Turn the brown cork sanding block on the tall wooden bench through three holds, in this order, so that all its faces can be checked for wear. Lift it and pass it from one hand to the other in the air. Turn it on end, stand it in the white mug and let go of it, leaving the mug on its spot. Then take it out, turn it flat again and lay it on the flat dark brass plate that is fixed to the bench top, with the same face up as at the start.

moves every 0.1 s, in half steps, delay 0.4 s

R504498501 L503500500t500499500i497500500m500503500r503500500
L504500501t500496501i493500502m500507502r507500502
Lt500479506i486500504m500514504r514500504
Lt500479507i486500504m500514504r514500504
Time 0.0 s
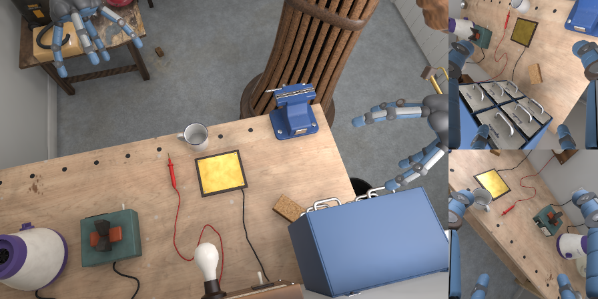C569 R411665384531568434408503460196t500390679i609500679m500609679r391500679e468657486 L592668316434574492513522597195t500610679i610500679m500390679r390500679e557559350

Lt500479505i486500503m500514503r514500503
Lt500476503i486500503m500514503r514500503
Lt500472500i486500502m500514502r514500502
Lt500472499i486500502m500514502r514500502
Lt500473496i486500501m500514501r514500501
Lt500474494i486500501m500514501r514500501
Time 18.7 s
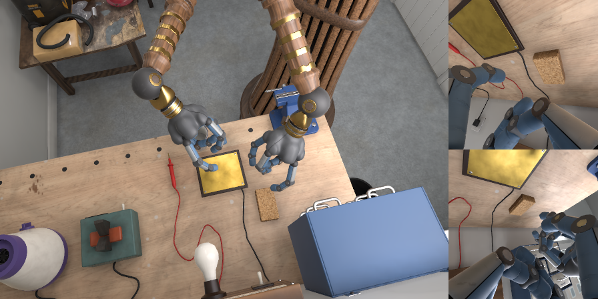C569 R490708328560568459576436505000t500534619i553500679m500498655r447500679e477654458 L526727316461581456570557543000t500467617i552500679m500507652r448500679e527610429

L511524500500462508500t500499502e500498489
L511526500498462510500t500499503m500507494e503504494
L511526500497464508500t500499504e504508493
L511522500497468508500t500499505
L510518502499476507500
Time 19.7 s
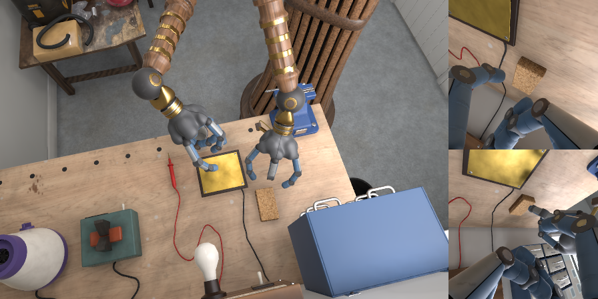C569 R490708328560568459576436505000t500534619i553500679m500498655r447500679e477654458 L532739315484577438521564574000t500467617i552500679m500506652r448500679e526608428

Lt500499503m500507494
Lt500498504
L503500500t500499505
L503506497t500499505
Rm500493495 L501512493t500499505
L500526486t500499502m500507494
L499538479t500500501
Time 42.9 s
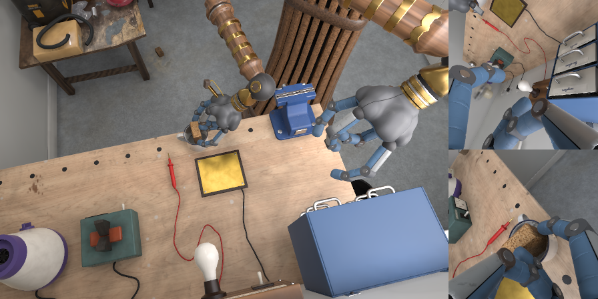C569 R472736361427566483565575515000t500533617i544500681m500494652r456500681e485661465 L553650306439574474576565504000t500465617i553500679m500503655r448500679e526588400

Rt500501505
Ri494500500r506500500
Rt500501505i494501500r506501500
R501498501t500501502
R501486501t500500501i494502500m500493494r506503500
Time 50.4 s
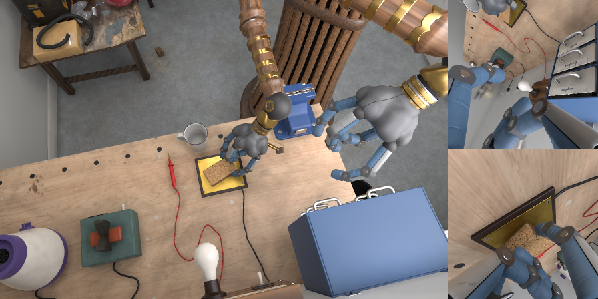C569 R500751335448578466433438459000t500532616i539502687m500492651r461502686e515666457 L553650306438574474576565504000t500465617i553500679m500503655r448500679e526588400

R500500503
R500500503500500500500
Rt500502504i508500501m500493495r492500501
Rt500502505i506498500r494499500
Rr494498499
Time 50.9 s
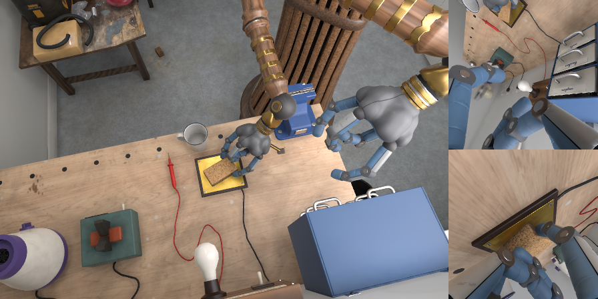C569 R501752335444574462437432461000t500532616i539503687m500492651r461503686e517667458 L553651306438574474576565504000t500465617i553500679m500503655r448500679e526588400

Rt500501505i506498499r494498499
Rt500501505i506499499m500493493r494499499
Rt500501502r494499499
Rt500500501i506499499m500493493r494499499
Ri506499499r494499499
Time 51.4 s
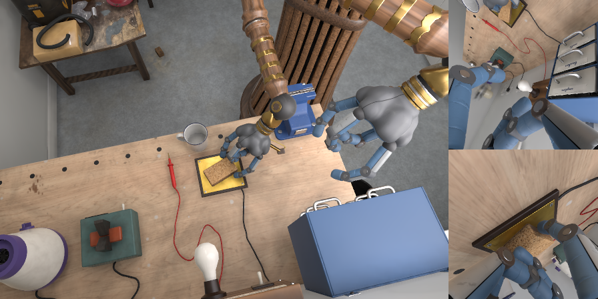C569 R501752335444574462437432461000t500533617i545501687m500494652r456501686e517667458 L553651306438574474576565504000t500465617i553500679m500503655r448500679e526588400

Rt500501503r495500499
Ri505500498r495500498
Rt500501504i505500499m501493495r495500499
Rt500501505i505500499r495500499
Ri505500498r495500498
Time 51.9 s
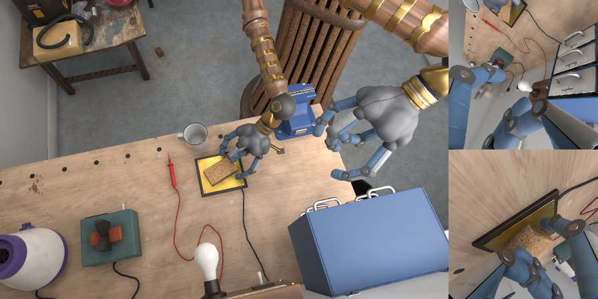C569 R501752335444574462437432461000t500532616i553500685m499493651r447500684e517667458 L553650306438574474576565504000t500465617i553500679m500503655r448500679e526588400

Ri505500498m500493494r495500498
Ri505500498r495500498
Ri505500498r495500498
R500498503i505500498r495500498
Ri505500498
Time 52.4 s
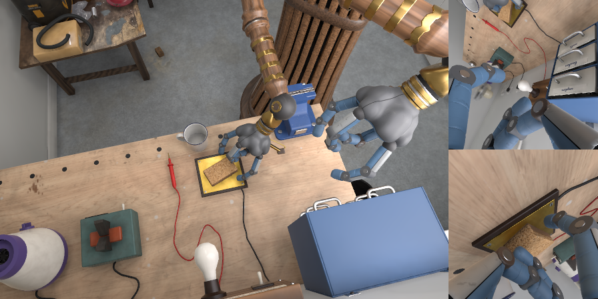C569 R501752335444574462437432461000t500533616i559500683m500493652r441500682e517667458 L553650306438574474576565504000t500465617i553500679m500503655r448500679e526588400

Ri503500498r497500499
hold
hold
R501492504501500499500
R504484504504500499500
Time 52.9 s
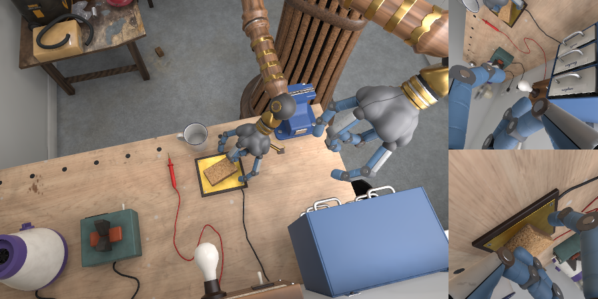C569 R501752335444574462437432461000t500533617i566500680m500494652r434500679e517667458 L553650306438574474576565504000t500465617i553500679m500503655r448500679e526588400

R510470507507500496500t500501505
R514456509510500493500e490496496
R518440513514500492500t500501505e487496493
R521428516518498493500
R524420516520498492500m500493494
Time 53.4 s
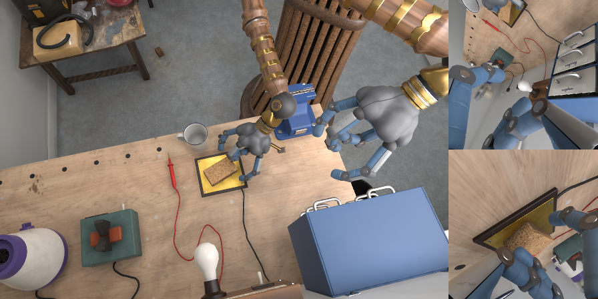C569 R501750336445575464437434460000t500534616i567500679m500494652r433500679e516667459 L553651306438574474576565504000t500465617i553500679m500503655r448500679e526588400

R525418514521500490500
R524424513520498492500
R520436514518498493500
R514452511514500494500
R510468507509500497500
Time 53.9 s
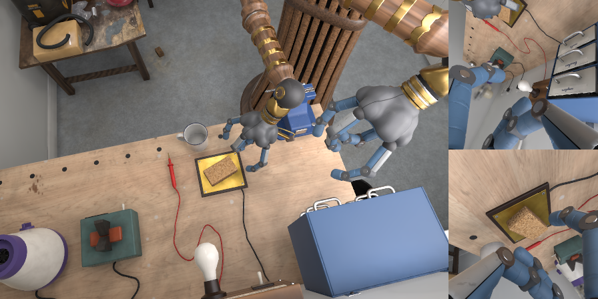C569 R507733340451584475432446450000t500534616i567500679m499494652r433500679e515667459 L553650306438574474576565504000t500465617i553500679m500503655r448500679e526588400

R507484504
hold
hold
hold
hold
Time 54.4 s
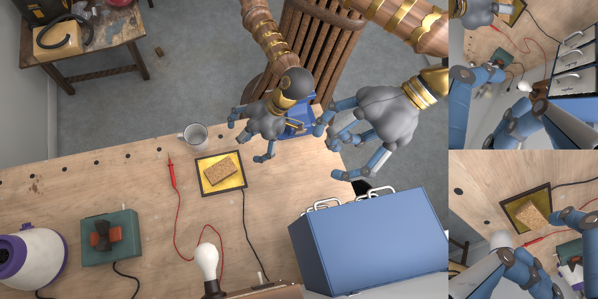C569 R511720343456589484431456443000t500534617i567500679m499494653r433500679e514665454 L553651306438574474576565504000t500465617i553500679m500503655r448500679e526588400

hold
hold
hold
hold
hold
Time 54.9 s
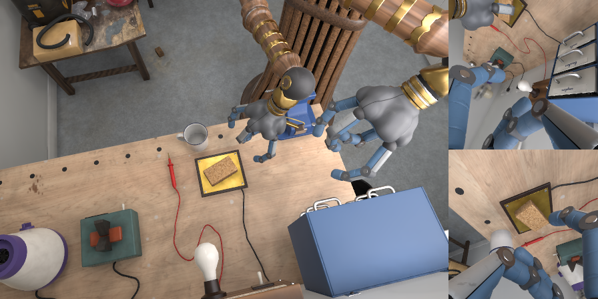C569 R511720342456589485431456443000t500534617i567500679m499494653r433500679e514664454 L553651306438574474576565504000t500465617i553500679m500503655r448500679e526588400

hold
hold
hold
hold
hold
hold
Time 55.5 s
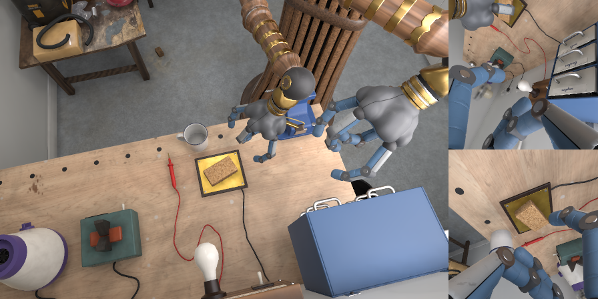C569 R511720342456589485431456443000t500534616i567500679m499494653r433500679e514664454 L553650306438574474576565504000t500465617i553500679m500503655r448500679e526588400

hold
hold
hold
hold
hold
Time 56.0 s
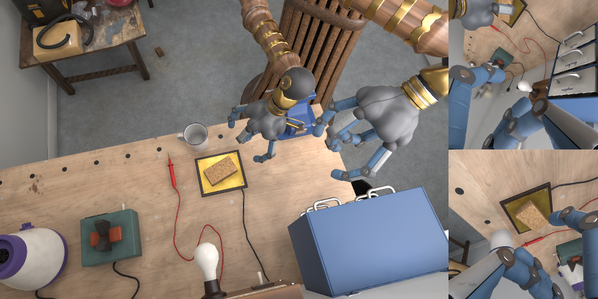C569 R511720342456589485431456443000t500534617i567500679m499494653r433500679e514664454 L553651306438574474576565504000t500465617i553500679m500503655r448500679e526588400

done
